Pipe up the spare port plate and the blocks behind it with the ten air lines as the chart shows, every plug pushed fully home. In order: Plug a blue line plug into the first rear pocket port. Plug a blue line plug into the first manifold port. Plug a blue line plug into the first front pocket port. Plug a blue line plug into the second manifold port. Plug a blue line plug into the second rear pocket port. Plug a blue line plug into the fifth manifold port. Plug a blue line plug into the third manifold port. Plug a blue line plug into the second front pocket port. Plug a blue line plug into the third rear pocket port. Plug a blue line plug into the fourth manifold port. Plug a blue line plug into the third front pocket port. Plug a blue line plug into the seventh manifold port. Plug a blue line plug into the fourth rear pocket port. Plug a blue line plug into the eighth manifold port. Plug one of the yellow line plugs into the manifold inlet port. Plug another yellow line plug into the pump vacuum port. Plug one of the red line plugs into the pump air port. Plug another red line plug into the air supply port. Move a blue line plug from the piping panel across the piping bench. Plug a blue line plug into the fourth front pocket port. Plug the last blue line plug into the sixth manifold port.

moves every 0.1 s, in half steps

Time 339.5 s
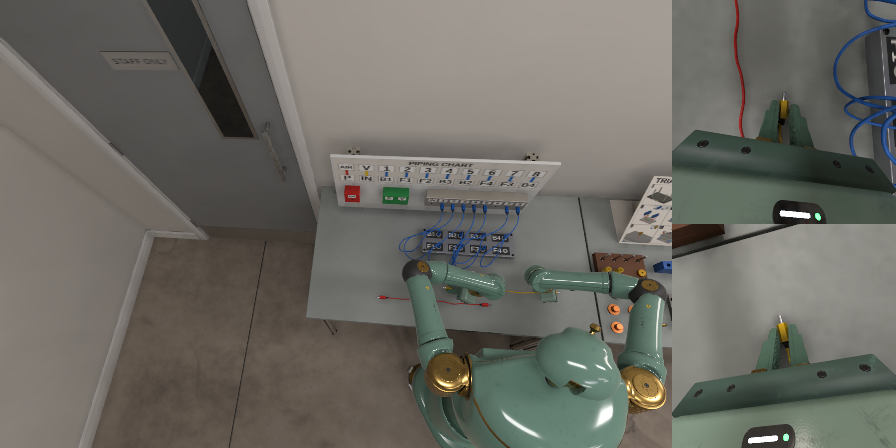C566 R679878340555584498495500400013e713805321 L581878346449584519534499594014e543804340

hold
hold
L501500498
R500504497 L505476496
R500502497 L511444496500504500500
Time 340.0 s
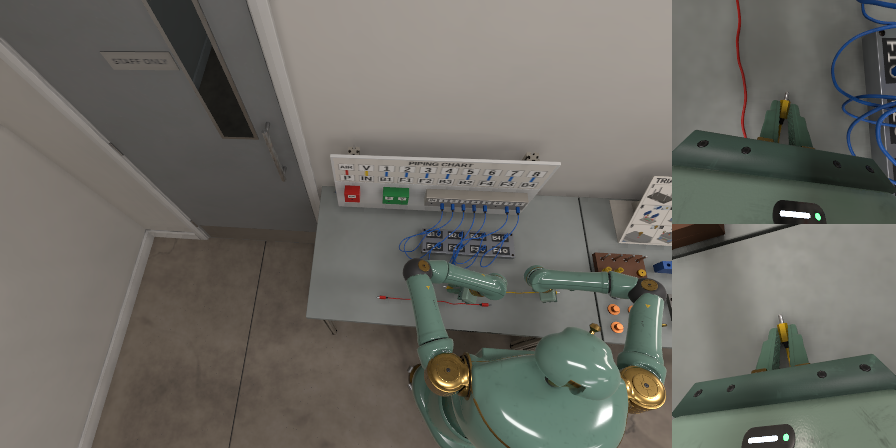C566 R679878340555583498495500400013e713805321 L582875345449584519535500594013e543802340

L516418505502518501500e504442508
L520410513500534500500e496444505
L518418522499546502500e487456500
R500498497 L516430528500552503500e480474497
R494476498 L515438529502554501500e469488494
